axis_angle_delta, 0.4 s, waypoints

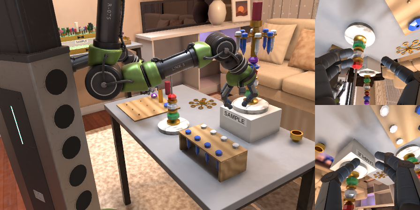R 338 -438 180, 31 14 -94, -42 91 0, 31, tips 0 -24 146, 12 24 147, -12 24 147. L 412 -48 154, 12 -51 -85, 98 18 3, 54, tips 0 36 133, 12 -35 135, -12 -35 135. Base. Camera -498 -659 538, 77 51 -39, 52 -85 -7

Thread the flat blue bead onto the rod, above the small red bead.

right position: 0.1 0.0 0.0; gripper: 3.1; thumb: 0.0 0.0 0.0; index: 0.0 0.0 0.0; middle: 0.0 0.0 0.0
left position: 15.3 2.1 -8.1; rotation: 0.16 0.22 0.96 25.3; gripper: 5.4; thumb: 0.0 0.0 0.0; index: 0.0 0.0 0.0; middle: 0.0 0.0 0.0
base: 0.0 0.0 0.0
